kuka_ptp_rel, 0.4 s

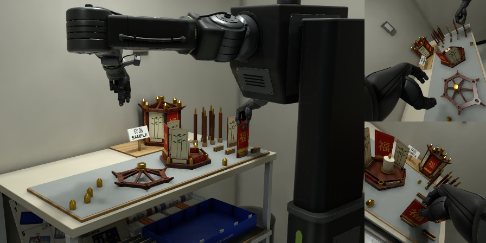R joints 77 70 -112 122 29 -39 76, 446 -232 130, -2 14 -99, 99 16 0, 0, tips 13 34 104, 18 47 104, 3 47 103, -8 34 55, -18 33 50. L joints 115 81 -121 122 91 -45 -2, 450 274 285, 0 0 -100, -76 65 0, 43, tips 12 -11 104, 20 -67 105, 6 -67 105, -8 -34 55, -18 -33 50. Torso joints 822. Base. Camera -704 883 507, 79 -57 -22, -58 -81 0

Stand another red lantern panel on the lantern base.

R: PTP_REL {A1 4.42, A2 -1.48, A3 2.62, A4 5.72, A5 5.55, A6 -8.60, A7 -0.74}
R: GRIP(0.6)
L: PTP_REL {A1 -0.02, A2 0.01, A3 -0.01, A4 -0.06, A5 0.07, A6 0.02, A7 -0.10}
L: GRIP(43.2)
